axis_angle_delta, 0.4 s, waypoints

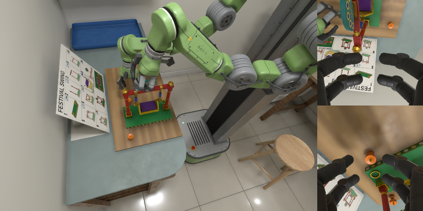R 613 -111 113, 9 15 -98, -87 50 0, 44, tips 18 -33 146, 18 27 146, -18 27 146, -18 -27 146. L 593 61 348, 33 -8 -94, 0 100 -9, 23, tips 19 20 130, 18 -19 130, -18 -19 130, -18 19 130. Base. Camera 658 455 813, -21 -51 -84, -96 26 8

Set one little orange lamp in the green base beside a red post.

right position: -0.1 0.0 -0.4; rotation: 0.31 -0.94 -0.15 0.2; gripper: 4.1; thumb: 0.0 0.4 0.0; index: 0.0 0.2 0.0; middle: 0.0 0.1 0.0; ring: 0.0 -0.2 0.0
left position: -0.1 0.0 0.0; gripper: 2.3; thumb: 0.0 0.0 0.0; index: 0.0 -0.1 0.0; middle: 0.0 0.0 0.0; ring: 0.0 0.0 0.0
base: 0.0 0.0 0.0
